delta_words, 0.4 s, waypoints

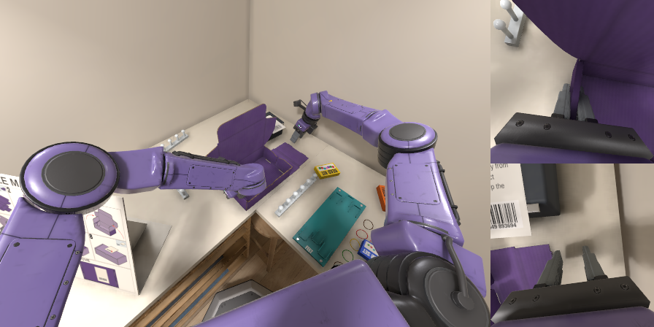R 243 565 637, -16 97 19, 75 0 66, 40. L -61 565 357, -36 84 40, 76 1 66, 13. Base. Head -18 50. Camera 592, 0 77 64, 100 0 0

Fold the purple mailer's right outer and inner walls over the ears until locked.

R left 6 down 17 near 4 tipaway 0 L left 4 down 8 away 3 tipaway 2 tipleft 3 close 6 B500500500 E500500
